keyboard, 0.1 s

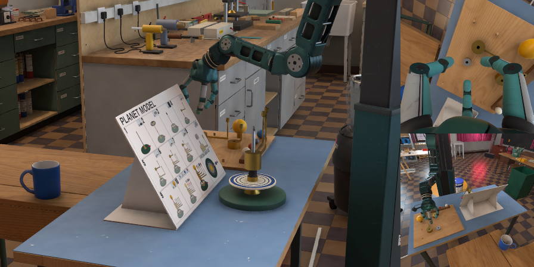R -9 508 2174, -20 97 14, 90 24 -37, 60, tips 0 -39 152, 33 19 152, -33 19 152. Base. Camera 647, 0 27 96, 100 0 0

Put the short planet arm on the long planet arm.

> d3 f15 w9 k2 e1 l3 x1
